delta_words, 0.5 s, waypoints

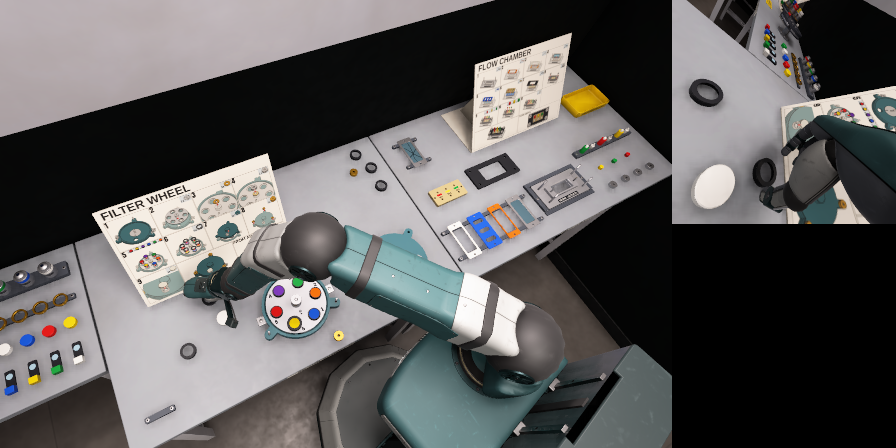R -246 1054 342, 2 98 19, -99 0 11, 34, tips 15 13 124, 15 81 126, 6 44 74. Base. Camera 1943, 8 88 47, 100 -9 0

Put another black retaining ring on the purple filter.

R left 2 down 18 cw 1 close 1t500502501i500497500m499500500 B500500500
